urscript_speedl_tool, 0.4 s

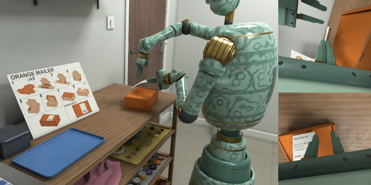R 10 377 1538, -19 98 6, 32 0 95, 30. L 71 379 1435, -80 25 55, 25 96 -7, 0. Base. Camera 535, 1 30 95, 100 -3 0

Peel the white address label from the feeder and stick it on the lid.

speedl(in_tool([0.000, 0.000, 0.000, 0.00, 0.00, 0.00]), a=5) # right
rq_move(186) # right
speedl(in_tool([0.000, 0.000, 0.000, 0.00, 0.00, 0.00]), a=5) # left
rq_move(247) # left
set_base([-0.008, -0.028, 0.000])
